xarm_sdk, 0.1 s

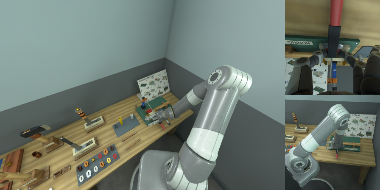R 524 78 81, 37 35 -86, -65 76 2, 36, tips 0 -31 176, 30 121 160, 0 29 178, -30 123 159. Base. Camera 19 165 917, 68 7 -73, 10 -99 0
arm.set_servo_cartesian([523.9, 78.0, 80.6, 178.3, 30.8, -140.0])
arm.set_gripper_position(200)
arm.move_thumb(0.0, -30.6, 176.2)
arm.move_index(30.3, 121.0, 160.4)
arm.move_middle(0.0, 28.6, 178.4)
arm.move_ring(-30.3, 122.7, 158.8)
base.move(0.0, 0.0, 0.0)

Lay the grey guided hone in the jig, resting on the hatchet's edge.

arm.move_thumb(0.0, -31.1, 176.1)
arm.move_index(30.3, 125.0, 156.4)
arm.move_middle(0.0, 29.0, 178.3)
arm.move_ring(-30.3, 124.7, 156.8)
